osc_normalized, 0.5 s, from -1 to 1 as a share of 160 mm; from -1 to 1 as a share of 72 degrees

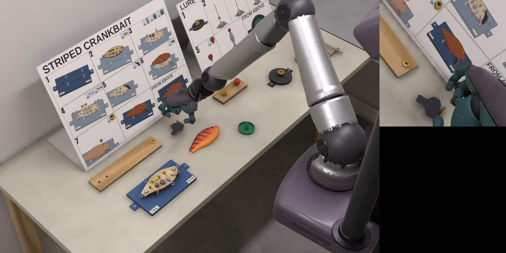R 616 -64 45, 0 0 -100, 97 24 0, 29, tips 16 16 107, 16 78 107, 6 44 74, -10 40 66, -21 39 59. Base. Camera -216 1012 1408, 41 -57 -71, -80 -59 1

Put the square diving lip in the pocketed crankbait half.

[0.021, 0.002, -0.166, 0.000, 0.001, 0.007, 0.39, 0.000, 0.000, 0.000, 0.000, 0.000, 0.000, 0.000, 0.000, 0.000, 0.000, 0.000, 0.000, 0.000, 0.000, 0.000, 0.000, 0.000, 0.000]
